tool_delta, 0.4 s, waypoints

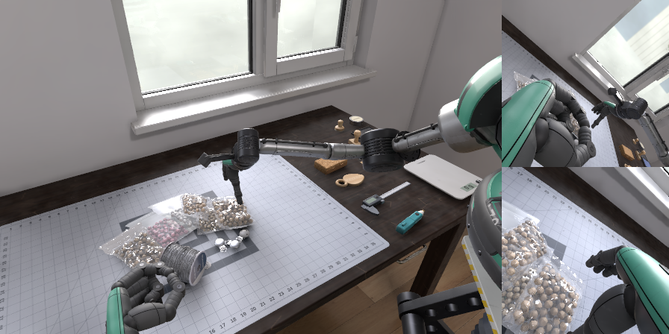R -56 572 738, 2 100 1, -34 0 94, 96, tips 16 -13 123, 21 106 124, 4 106 125, -12 107 121, -28 104 102. L -114 397 311, 63 9 77, 78 -1 -63, 0, tips 17 -40 105, 20 -52 107, 7 -44 68, -10 -41 60, -22 -40 55. Camera 679, -1 56 83, 100 1 0

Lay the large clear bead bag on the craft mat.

R500502570500500500500t500500500m500500500r500500500l500500500 L500500500500500500501t500499499i500502499m500500499r500500499l500500500
